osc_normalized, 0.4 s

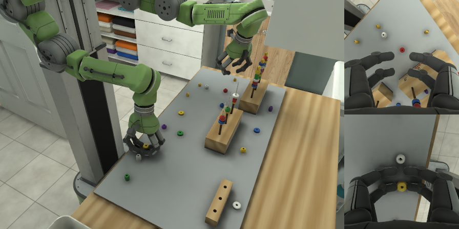R 364 -231 13, 3 -19 -98, -99 -13 -1, 9, tips 18 -14 129, 18 11 128, -18 16 130, -18 -16 130. L 499 210 127, -20 18 -96, 68 73 -1, 26, tips 18 21 131, 18 -21 130, -18 -21 131, -18 20 130. Base. Camera 713 -689 649, -36 68 -64, 88 47 0

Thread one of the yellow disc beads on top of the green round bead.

[0.000, 0.000, 0.000, 0.000, 0.000, 0.000, 0.76, 0.000, 0.000, 0.000, 0.000, 0.000, 0.000, 0.000, 0.000, 0.008, 0.000, -0.007, 0.008, -0.027, 0.039, -0.212, 0.010, 0.018, 0.187, 0.59, 0.000, 0.000, 0.000, 0.000, 0.000, 0.000, 0.000, 0.000, 0.000, 0.000, 0.000, 0.000, 0.000, 0.000, 0.000]
